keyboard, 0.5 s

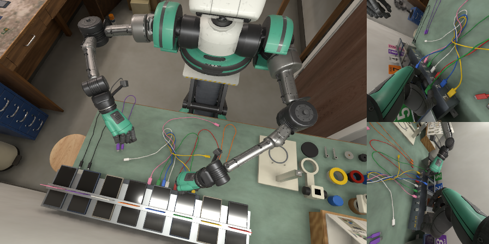R -232 673 241, -22 93 -30, 80 0 -60, 12, tips 17 28 106, 17 66 108, 6 43 74, -10 41 66, -21 39 60. L 12 788 67, 1 92 -39, 94 -13 -30, 5, tips 23 -32 106, 18 -58 109, 6 -45 63, -10 -43 56, -22 -42 51. Base. Camera 909, 0 91 42, 100 0 0

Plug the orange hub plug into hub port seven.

L> d16 r30 w32 k1 j2 z10 thumb -4 5 0 index -1 -8 -1 middle 0 1 10 ring 0 2 8 little 1 2 4
